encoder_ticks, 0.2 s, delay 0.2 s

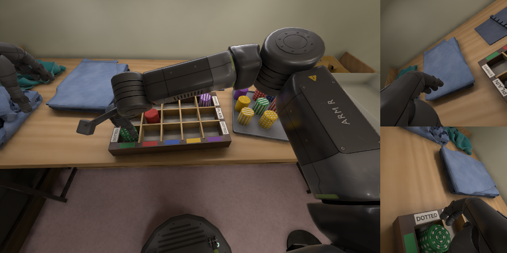R joints 111 8 -101 100 67 -58 63, 472 128 78, 0 -1 -100, 77 64 0, 59, tips 15 11 124, 24 87 125, 6 83 126, -10 40 66, -22 39 59. L joints 101 61 -58 113 75 -96 46, 497 286 236, 0 0 -100, -100 0 0, 96, tips 15 12 123, 21 -106 124, 4 -106 125, -13 -107 122, -28 -104 102. Torso joints 182. Base. Head -11 43. Camera 156 -14 466, 59 -14 -79, -19 -98 3
3316,2139,901,3186,2810,1385,2762,59,15,11,124,24,87,125,6,83,126,-10,40,66,-22,39,59,3194,2746,1387,3333,2900,955,2573,96,15,12,123,21,-106,124,4,-106,125,-13,-107,122,-28,-104,102,182,0,0,2048,1919,2539

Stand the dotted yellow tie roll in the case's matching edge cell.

3359,2289,920,3297,2865,1377,2703,58,15,11,124,24,83,125,6,83,125,-10,40,67,-21,39,59,3194,2745,1387,3334,2900,955,2574,96,15,12,123,21,-106,124,4,-106,125,-13,-107,122,-28,-104,102,183,0,0,2048,1920,2539
